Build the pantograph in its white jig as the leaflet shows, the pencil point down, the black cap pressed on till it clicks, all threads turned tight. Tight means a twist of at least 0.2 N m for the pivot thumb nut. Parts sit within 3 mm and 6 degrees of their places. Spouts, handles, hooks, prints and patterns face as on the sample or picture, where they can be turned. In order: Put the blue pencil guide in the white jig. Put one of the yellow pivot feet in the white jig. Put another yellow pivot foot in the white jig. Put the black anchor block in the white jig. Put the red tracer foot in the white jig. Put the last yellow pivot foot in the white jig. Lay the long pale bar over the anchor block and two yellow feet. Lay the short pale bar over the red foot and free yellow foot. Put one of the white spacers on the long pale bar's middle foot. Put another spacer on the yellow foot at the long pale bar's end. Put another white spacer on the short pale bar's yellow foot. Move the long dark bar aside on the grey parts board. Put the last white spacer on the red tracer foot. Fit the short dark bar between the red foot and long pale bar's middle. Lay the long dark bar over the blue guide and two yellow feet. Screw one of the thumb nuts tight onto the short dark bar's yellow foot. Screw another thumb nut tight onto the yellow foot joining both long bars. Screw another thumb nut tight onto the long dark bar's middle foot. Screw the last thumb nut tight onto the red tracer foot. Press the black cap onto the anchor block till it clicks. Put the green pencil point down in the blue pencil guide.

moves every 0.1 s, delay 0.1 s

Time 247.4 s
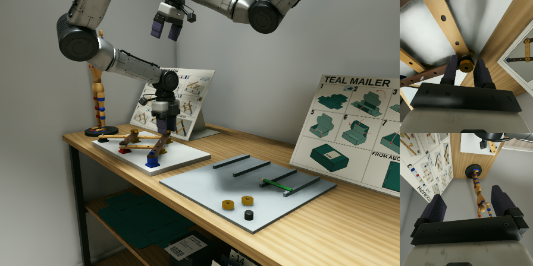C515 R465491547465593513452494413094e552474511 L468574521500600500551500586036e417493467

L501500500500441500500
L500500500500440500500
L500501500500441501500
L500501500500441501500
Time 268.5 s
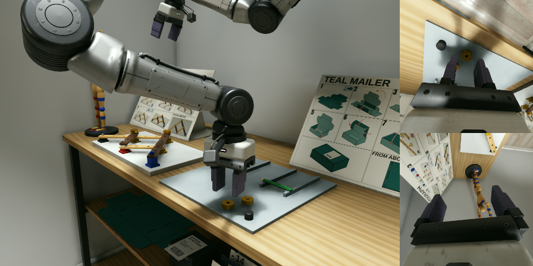C515 R465491547465593513452494413094e552474511 L515576402500600500416500555037e445496378

L500516501
L499517500500500501500
L500515500
L500510500
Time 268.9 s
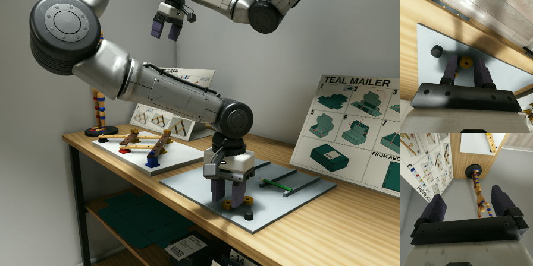C515 R465491547465593513452494413094e552474511 L515583402499600500416500555037e446498380

L500505501
hold
L500500500
L500500499500500500464
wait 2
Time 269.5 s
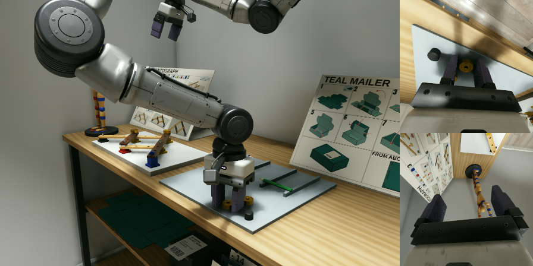C515 R465491547465593513452494413094e552474511 L515585402499600500416500555037e448499380

hold
hold
hold
hold
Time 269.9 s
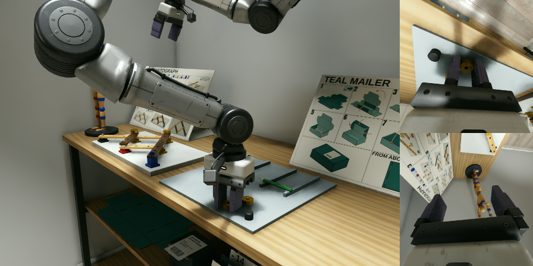C515 R465491547465593513452494413094e552474511 L515585402499600500416500555026e448499380

hold
L500496500
L500492500
L500485500
L500479501
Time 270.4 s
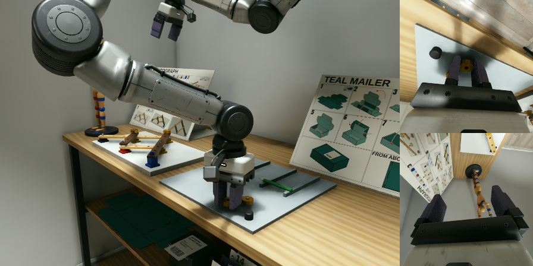C515 R465491547465593513452494413094e552474511 L515582402499600500416500555026e447498380

L498474506500496500500
L494473512500491500500
L488477522500483500500
L483482533500475500500e492495498
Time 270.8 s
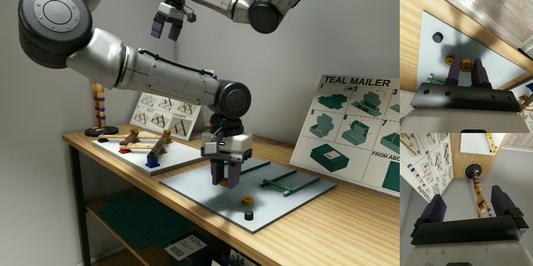C515 R465491547465593513452494413094e552474511 L513571405500600500412500547026e444495377

L477489545500467500500
L473494555501461500500
L471497558501457500500
L470497559500455501500
